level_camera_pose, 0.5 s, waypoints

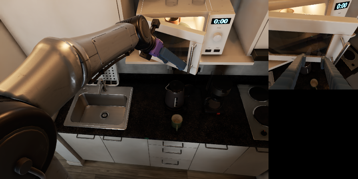R 132 615 671, 41 76 50, 77 1 -64, 62. Camera 1273, -8 77 64, 99 10 0
R533654418541576550577501436062

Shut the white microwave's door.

R541654434543575550576501435062
